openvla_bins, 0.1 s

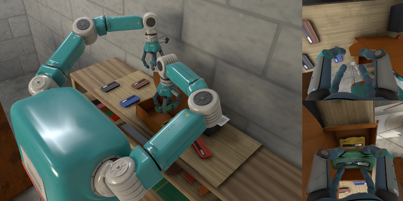R 68 23 1157, 2 77 63, -97 -14 19, 57, tips 0 -35 124, 37 0 123, 0 36 123, -37 0 123. L 15 -168 1275, 9 89 45, 98 0 -18, 45, tips 0 29 123, 29 0 123, 0 -29 123, -29 0 123. Base. Camera 853, 3 -80 -60

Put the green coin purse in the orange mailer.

119 119 138 128 125 125 108 128 128 128 128 128 128 128 128 128 128 128 128 128 128 128 128 128 128 91 128 128 128 128 128 128 128 128 128 128 128 128 128 128 128
